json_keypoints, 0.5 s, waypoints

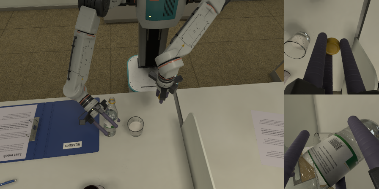R 795 -316 95, 60 66 -45, 48 -75 -46, 82. L 704 -79 178, 0 0 -100, -25 97 0, 30. Camera 1116 -218 880, -53 6 -85, 9 100 1
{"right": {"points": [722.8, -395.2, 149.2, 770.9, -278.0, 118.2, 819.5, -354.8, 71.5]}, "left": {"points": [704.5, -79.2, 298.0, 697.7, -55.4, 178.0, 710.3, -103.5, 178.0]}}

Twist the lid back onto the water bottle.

{"right": {"points": [624.8, -356.7, 149.9, 675.6, -246.1, 115.8, 700.2, -301.7, 64.6]}, "left": {"points": [665.6, -108.3, 387.1, 656.0, -91.5, 267.1, 674.6, -125.0, 267.1]}}
